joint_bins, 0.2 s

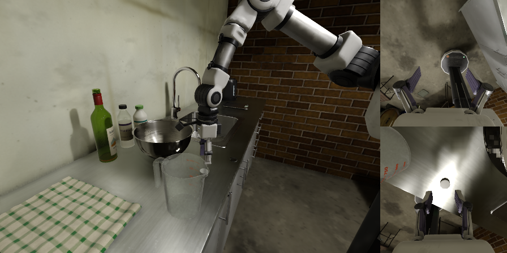R joints 127 23 103 -33 -25 25, 526 -381 83, 0 1 -100, -24 -97 -1, 50. L joints 151 0 93 0 -57 0, 564 246 345, 0 0 -100, 0 -100 0, 96. Torso joints 791. Camera 786 90 409, -36 -86 -37, -92 38 2

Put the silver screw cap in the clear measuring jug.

117 130 125 126 137 130 133 128 128 128 128 128 128 255 128
